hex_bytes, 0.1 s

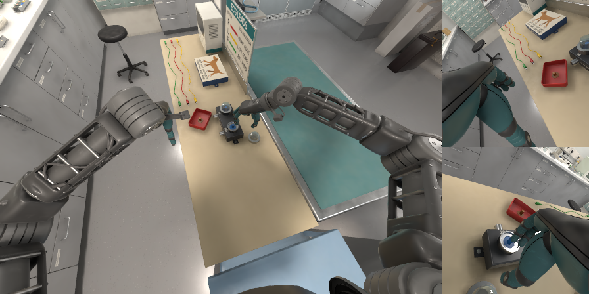R 107 524 391, 0 100 0, -94 0 35, 56, tips 15 11 124, 24 82 126, 6 82 125, -10 40 66. L -171 412 290, 0 100 0, 29 0 -96, 96, tips 15 12 123, 21 -106 124, 4 -106 125, -13 -107 122. Camera 625, 0 89 46, 100 0 0

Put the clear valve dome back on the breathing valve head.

7F37968278027FE8F36C2800800800800800800800800800800800800800800800800800800000800800800800800800800800800800800800
